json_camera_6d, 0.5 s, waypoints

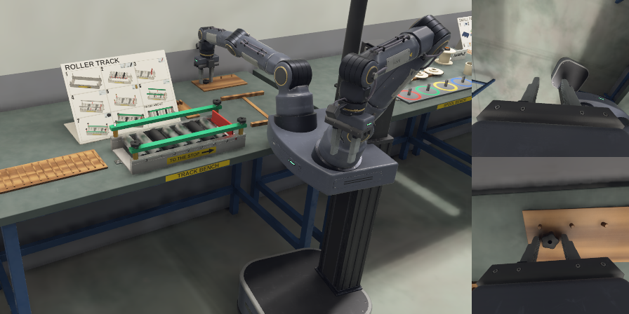R -142 -365 2570, -6 87 49, 82 -24 52, 43. L 270 -8 1365, -6 87 50, -68 -40 62, 43. Base. Camera 981, 6 -87 -49
{"right": {"position": [-0.142, -0.365, 2.570], "rotation": [-0.565, -0.432, 0.703, 0.823, -0.235, 0.517], "gripper": 0.043}, "left": {"position": [0.270, -0.008, 1.365], "rotation": [-0.732, 0.298, -0.612, -0.678, -0.400, 0.616], "gripper": 0.043}, "base": [0.000, 0.000, 0.000]}

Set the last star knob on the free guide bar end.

{"right": {"position": [-0.142, -0.365, 2.570], "rotation": [-0.565, -0.433, 0.702, 0.823, -0.235, 0.518], "gripper": 0.025}, "left": {"position": [0.270, -0.008, 1.365], "rotation": [-0.732, 0.299, -0.612, -0.678, -0.401, 0.616], "gripper": 0.043}, "base": [0.000, 0.000, 0.000]}
